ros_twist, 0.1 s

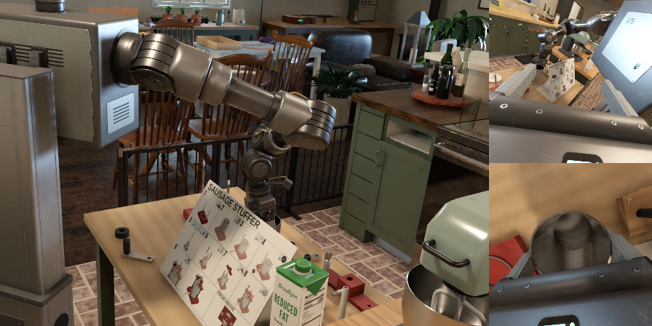R 382 -454 117, 13 -16 -98, -76 -65 0, 103. L 339 162 511, -20 -98 -7, -97 19 18, 110. Base. Camera -972 -786 852, 89 27 -36, 31 -95 7

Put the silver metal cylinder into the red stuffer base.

right_twist: {linear: {x: 0.163, y: 0.062, z: 0.084}, angular: {x: 0.02, y: 0.10, z: 0.78}}
right_gripper: {position: 0.093}
left_twist: {linear: {x: 0.000, y: 0.000, z: 0.000}, angular: {x: 0.00, y: 0.00, z: 0.00}}
left_gripper: {position: 0.110}
cmd_vel: {linear: {x: 0.000, y: 0.000}, angular: {z: 0.00}}
